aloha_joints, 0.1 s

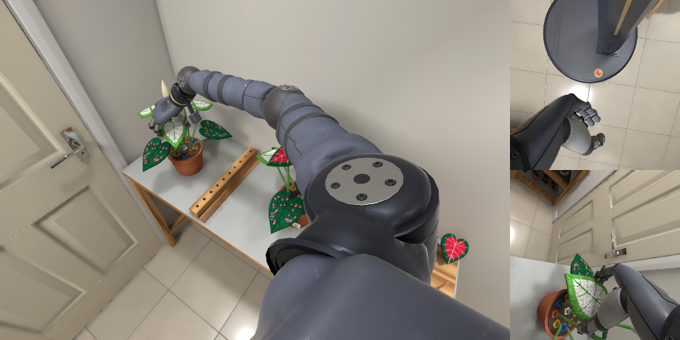R joints 65 48 -66 50 94 -49 -71, 694 -455 1101, 26 -30 -92, 61 79 -8, 80, tips 15 -2 125, 24 92 125, 6 93 125, -10 42 58, -22 42 52. L joints -6 9 -97 11 38 -13 16, -96 308 594, -61 52 -59, -40 44 80, 21, tips 15 -29 124, 21 -64 125, 4 -65 125, -12 -65 122, -28 -67 109. Torso joints 927. Base. Head -56 49. Camera 94 -65 1636, 37 -55 -75, -83 -56 0
[-0.111, 0.156, -1.691, 0.199, 0.663, -0.227, 0.281, 0.22, 0.015, -0.029, 0.124, 0.021, -0.064, 0.125, 0.004, -0.065, 0.125, -0.012, -0.065, 0.122, -0.028, -0.067, 0.109, 1.136, 0.846, -1.148, 0.864, 1.639, -0.855, -1.241, 0.83, 0.015, -0.002, 0.125, 0.024, 0.092, 0.125, 0.006, 0.093, 0.125, -0.010, 0.042, 0.058, -0.022, 0.042, 0.052, 0.927, 0.000, 0.000, 0.000, -0.978, 0.849]

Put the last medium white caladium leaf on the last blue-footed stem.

[-0.111, 0.157, -1.691, 0.200, 0.662, -0.227, 0.282, 0.22, 0.015, -0.029, 0.125, 0.021, -0.064, 0.125, 0.004, -0.065, 0.126, -0.012, -0.065, 0.122, -0.028, -0.067, 0.109, 1.129, 0.844, -1.146, 0.862, 1.639, -0.850, -1.244, 0.68, 0.016, 0.004, 0.126, 0.024, 0.090, 0.125, 0.006, 0.089, 0.125, -0.010, 0.041, 0.058, -0.021, 0.042, 0.052, 0.927, 0.000, 0.000, 0.000, -0.977, 0.849]
